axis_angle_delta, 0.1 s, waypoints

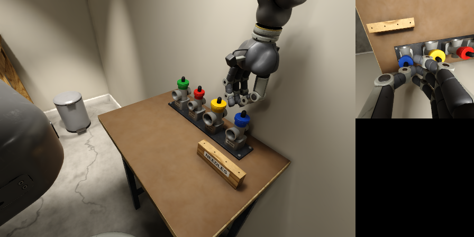R 609 -173 183, 4 8 -100, 47 88 9, 0, tips 0 -8 174, 30 3 177, 0 11 180, -30 5 177. Camera 118 -279 458, 65 45 -61, 58 -81 3

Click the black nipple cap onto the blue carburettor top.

position: -0.5 -1.5 0.0; rotation: -0.94 -0.16 0.30 0.1; thumb: 0.0 0.3 -0.1; index: 0.0 0.0 0.0; middle: 0.0 -0.8 -0.4; ring: 0.0 0.1 0.0
